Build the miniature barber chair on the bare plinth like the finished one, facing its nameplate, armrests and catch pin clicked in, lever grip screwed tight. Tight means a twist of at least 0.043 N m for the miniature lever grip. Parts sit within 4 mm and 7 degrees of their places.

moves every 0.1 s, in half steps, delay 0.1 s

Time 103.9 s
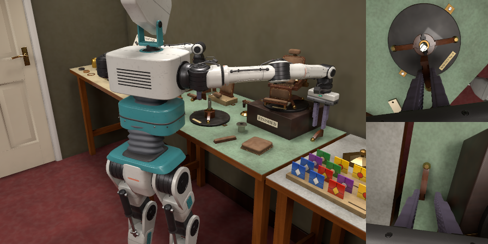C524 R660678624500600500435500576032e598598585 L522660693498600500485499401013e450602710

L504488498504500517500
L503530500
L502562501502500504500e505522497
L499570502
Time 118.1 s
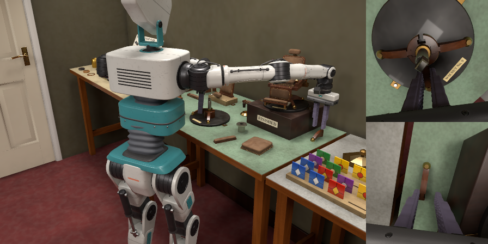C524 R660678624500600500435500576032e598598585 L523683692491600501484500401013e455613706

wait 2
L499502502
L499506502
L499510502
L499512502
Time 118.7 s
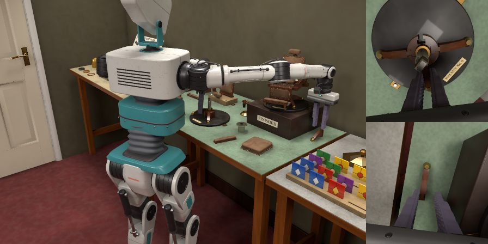C524 R660678624500600500435500576032e598598585 L523683692491600501484500401013e455613706

L497516500
L497520500
L497522500
L500500500
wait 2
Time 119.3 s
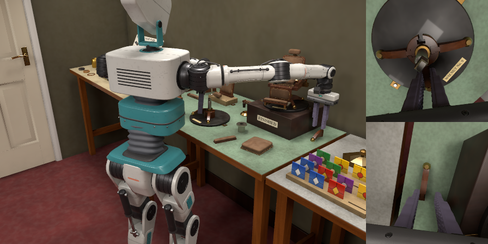C524 R660678624500600500435500576032e598598585 L523683692491600501484500401013e455613706

L500500500
hold
hold
L497494500
L497486500
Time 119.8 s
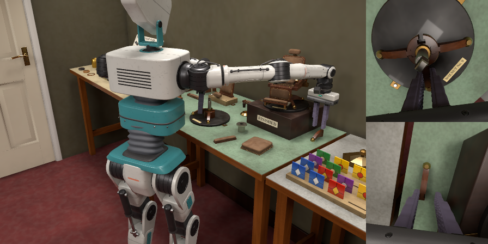C524 R660678624500600500435500576032e598598585 L523683692491600501484500401013e455613706

L499474502
L500470500
L500470500
L500472500
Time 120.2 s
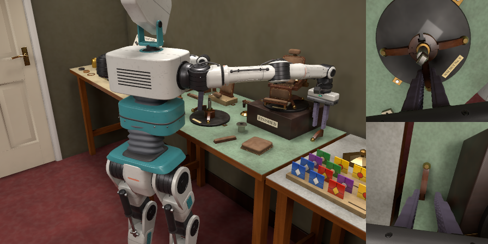C524 R660678624500600500435500576032e598598585 L523677693491600501484500401013e455611706

L500476500
L500482500
L501490498
hold
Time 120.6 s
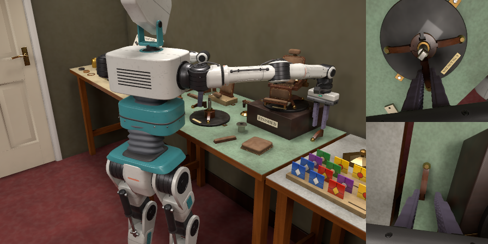C524 R660678624500600500435500576032e598598585 L523673693491600501484500401013e455609707

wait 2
L500502500
L497508500500498500500
L497510500
L500510500
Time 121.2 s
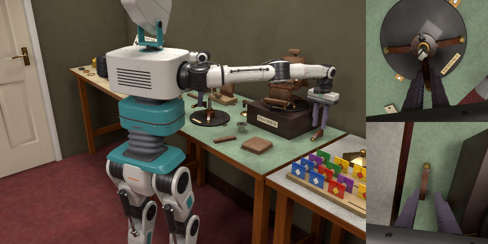C524 R660678624500600500435500576032e598598585 L522673692491600501485500401013e455609707

L502510501
L500512500
L500510500
L500510500
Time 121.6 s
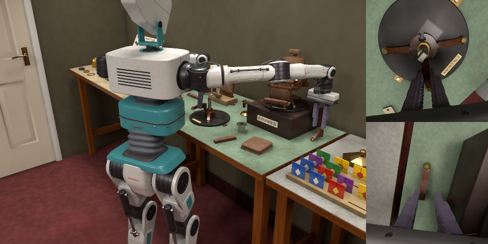C524 R660678624500600500435500576032e598598585 L522676692491600501485500401013e455610707

L500510500
L500510500
L500512500
L500512500
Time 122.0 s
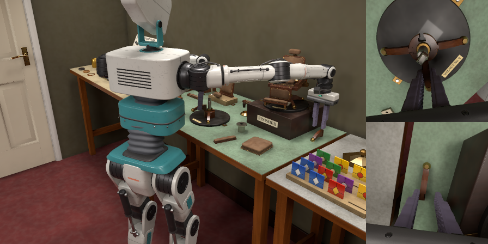C524 R660678624500600500435500576032e598598585 L523678692491600501485500401013e455611707

L500510500
L499510502
L499510502
L499510502
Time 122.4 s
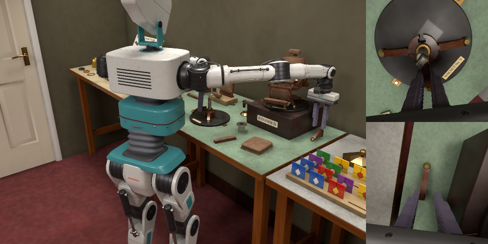C524 R660678624500600500435500576032e598598585 L523680692491600501485500401013e455612706

L497512500
L497512500
L497512500
L497516500
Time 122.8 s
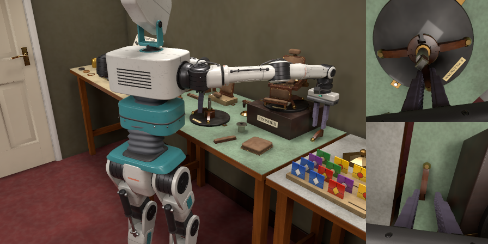C524 R660678624500600500435500576032e598598585 L523682692492600501485500401013e454613706

L500500500
hold
hold
hold
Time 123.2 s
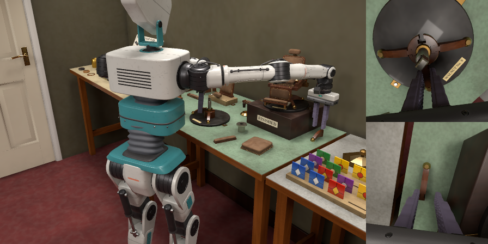C524 R660678624500600500435500576032e598598585 L523682692491600501485500401013e455613706

hold
hold
L497500500500500500517
hold
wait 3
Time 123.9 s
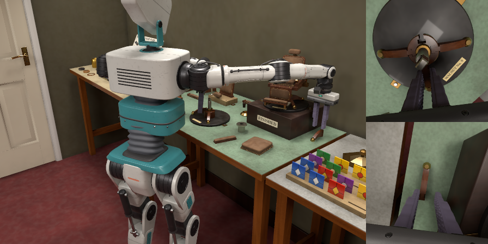C524 R660678624500600500435500576032e598598585 L523682692491600501485500401013e455613706

hold
hold
hold
L503484500500500494500
L503470500499500489500
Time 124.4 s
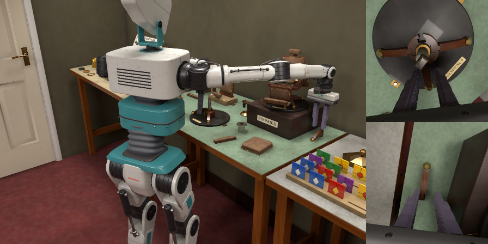C524 R660678624500600500435500576032e598598585 L522682693491600501485500401030e454613706

L503468500498500487500
L506474500498500490485
L513486498
L520496496498500499470
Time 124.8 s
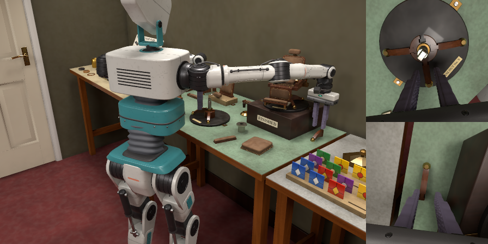C524 R660678624500600500435500576032e598598585 L523676692499600500485500401030e450612709

L525500495
L524500497
L514500499
hold
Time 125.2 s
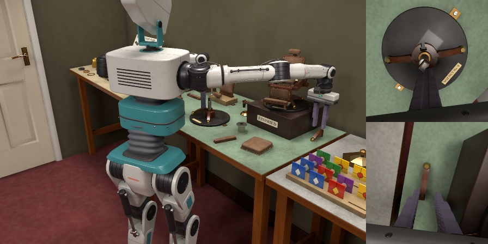C524 R660678624500600500435500576032e598598585 L528675691500600499485499401000e454611707

L500500500
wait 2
L500502500
L500506500
L500510500
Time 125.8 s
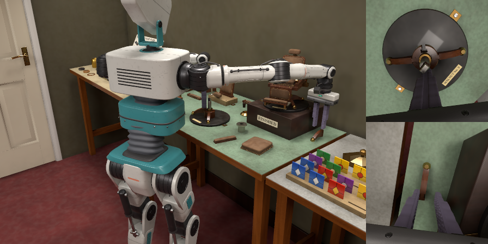C524 R660678624500600500435500576032e598598585 L528675692500600500485500401000e455611706

L500510500
L500510500
L500510500
L500510500
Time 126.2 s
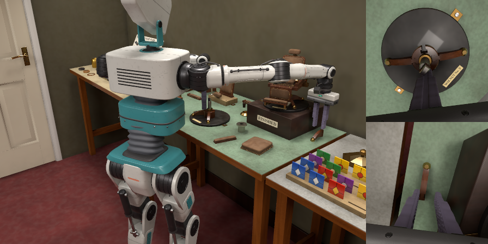C524 R660678624500600500435500576032e598598585 L528677692500600500485500401000e455613706

L500510500
L498508499
hold
hold
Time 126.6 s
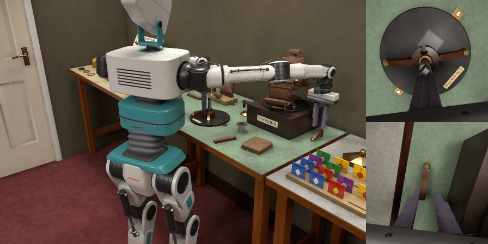C524 R660678624500600500435500576032e598598585 L529679692500600500485500401000e455613706

R497502492
R495502482
R494502476500502500500
R493504478
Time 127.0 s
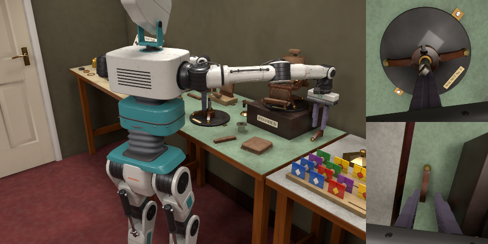C524 R660678622500600500435500576032e598598582 L529679692500600500485500401000e455613706

R495510488
R498518496
R500528500
R500534503
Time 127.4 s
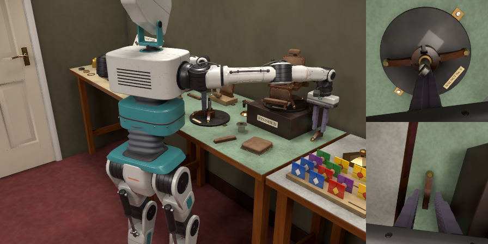C524 R659681619500600500436500577032e598598578 L529679692500600500485500401000e455614706

R499532502
R500522500
R500512500
R500508500501500498500
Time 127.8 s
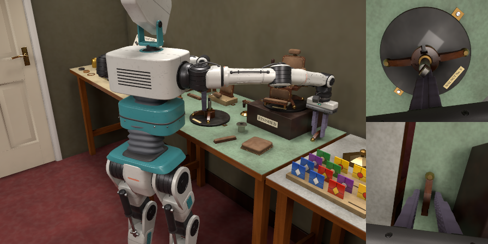C524 R658687619500600500436500577032e598601580 L529679692500600500485500401000e455613706

hold
hold
hold
R500500500500500500468
hold
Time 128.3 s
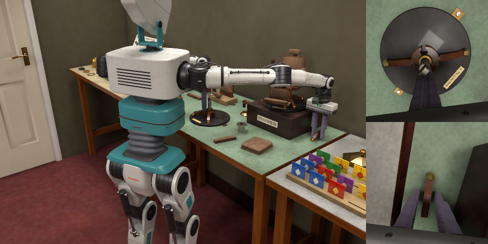C524 R658688619500600500436500577032e598601579 L529679692500600500485500401000e455614706

hold
hold
hold
hold
hold
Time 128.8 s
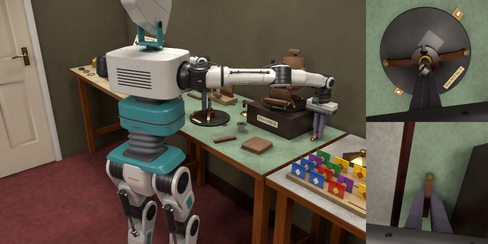C524 R658688619500600500436500577013e598601579 L529679692500600500485500401000e455614706

hold
R500484500 L500486500
R500466500 L500466500
R492436501500498500500 L500444500
R483410501500494500500 L500432497e502460504
